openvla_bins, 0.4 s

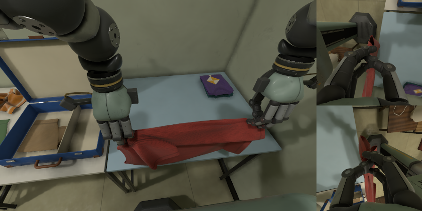R 283 41 381, 2 79 61, 12 60 -79, 0, tips 0 2 140, 23 -6 141, 0 12 149, -23 -3 143. L -93 75 351, 2 79 62, -12 -61 78, 0, tips 0 -4 141, 23 8 141, 0 -13 150, -23 7 141. Base. Head -7 49. Camera 1426, 0 -66 -75

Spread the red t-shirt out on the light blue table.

128 129 128 128 128 128 0 128 128 128 128 128 128 128 128 128 128 128 128 128 128 128 127 128 129 0 128 128 128 128 128 128 128 128 128 128 128 128 128 128 128 128 128
